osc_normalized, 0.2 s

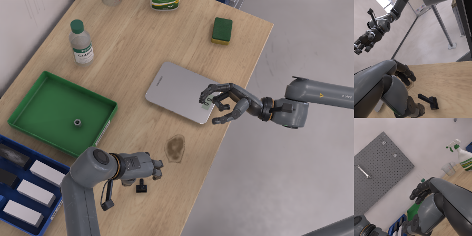R 506 125 256, -11 99 -11, 99 12 10, 51, tips 17 13 123, 27 80 124, 6 80 124, -13 40 67. L 429 339 117, 6 -6 -100, 0 100 -7, 55, tips 17 -11 124, 27 -82 124, 6 -82 124, -13 -40 66. Camera 88 456 1223, 39 -22 -89, -35 -93 8

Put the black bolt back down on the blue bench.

[0.000, 0.000, 0.000, 0.000, 0.000, 0.000, -0.05, 0.000, 0.000, 0.000, 0.000, 0.000, 0.000, 0.000, 0.000, 0.000, 0.000, 0.000, 0.000, 0.002, 0.001, 0.195, 0.000, 0.000, 0.000, -0.16, 0.000, 0.000, 0.000, 0.000, 0.000, 0.000, 0.000, 0.000, 0.000, 0.000, 0.000, 0.000]
